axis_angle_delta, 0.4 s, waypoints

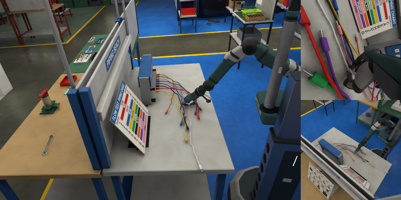R 206 620 4, 40 12 -91, -29 96 0, 4, tips 18 33 105, 18 60 107, 6 44 72. Base. Camera -1140 529 964, 80 23 -55, 21 -97 -9

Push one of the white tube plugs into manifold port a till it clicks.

position: 0.0 0.0 -0.4; rotation: -0.17 -0.73 -0.66 0.1; gripper: 0.7; thumb: 0.0 -0.2 0.1; index: -0.1 0.3 0.1; middle: 0.0 0.0 0.1
